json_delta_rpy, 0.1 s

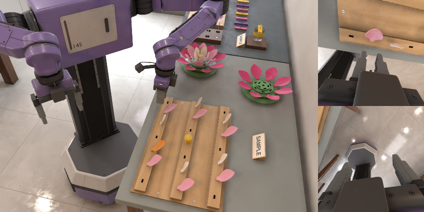R 421 -212 234, 0 0 -100, 0 -100 0, 94. L 386 146 92, -5 -5 -100, 71 -70 0, 23. Base. Camera 1067 -276 840, -61 37 -70, 51 86 1

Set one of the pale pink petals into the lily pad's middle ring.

{"left": {"position": {"x": 0.2, "y": -0.1, "z": -8.0}}}
